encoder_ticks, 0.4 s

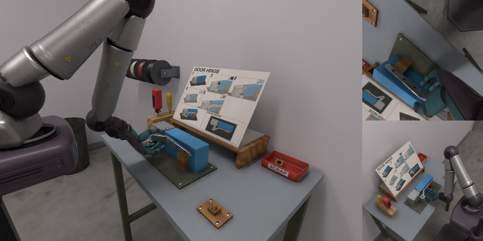R joints 20 54 25 146 12 -69 154, 437 3 100, 100 0 -5, -5 -7 -100, 45, tips 15 17 124, 21 76 125, 3 77 125, -12 77 122, -28 79 109. Torso joints 776. Base. Camera 116 -547 416, 57 74 -35, 79 -61 -1
2275,2660,2332,3705,2188,1262,3798,45,15,17,124,21,76,125,3,77,125,-12,77,122,-28,79,109,776,0,0,2048

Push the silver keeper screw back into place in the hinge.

2288,2582,2363,3739,2221,1303,3798,45,15,17,124,21,76,125,3,77,126,-12,76,122,-28,79,109,776,0,0,2048
